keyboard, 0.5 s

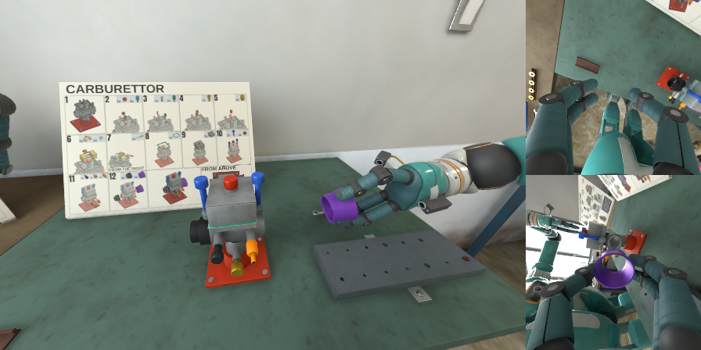R 126 172 218, -97 21 -15, 16 93 33, 39, tips 0 -28 145, 12 28 147, -12 27 147. L -274 63 130, 0 100 1, 88 -1 48, 44, tips 0 31 146, 12 -30 147, -12 -30 147. Base. Head -9 29. Camera 283, 0 48 88, 100 0 0

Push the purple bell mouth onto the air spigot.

R> a34 f18 w2 i22 q3 j14 x15 L> x1
